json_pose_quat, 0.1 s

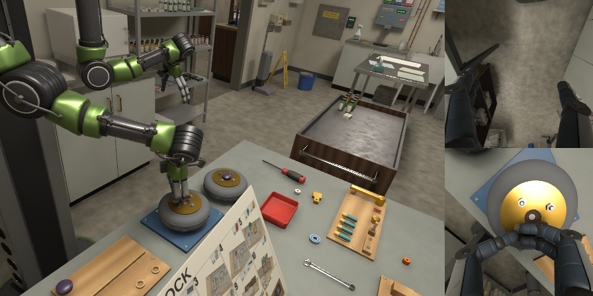R 508 96 78, 2 1 -100, 81 -59 1, 1, tips 0 -10 130, 12 10 131, -12 8 130. L 167 551 193, 4 13 -99, -98 17 -1, 126, tips 0 75 145, 12 -74 147, -12 -74 147. Base. Camera 879 -457 648, -35 79 -50, 88 46 12
{"right": {"position": [0.508, 0.096, 0.078], "rotation": [0.002, -0.892, -0.452, -0.011], "gripper": 0.001, "thumb": [0.000, -0.010, 0.130], "index": [0.012, 0.010, 0.131], "middle": [-0.012, 0.008, 0.130]}, "left": {"position": [0.167, 0.551, 0.193], "rotation": [0.056, -0.642, 0.764, 0.039], "gripper": 0.126, "thumb": [0.000, 0.075, 0.145], "index": [0.012, -0.074, 0.147], "middle": [-0.012, -0.074, 0.147]}, "base": [0.000, 0.000, 0.000]}

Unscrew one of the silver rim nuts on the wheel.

{"right": {"position": [0.508, 0.096, 0.077], "gripper": 0.000, "thumb": [0.000, -0.007, 0.128], "index": [0.012, 0.008, 0.129], "middle": [-0.012, 0.008, 0.129]}}
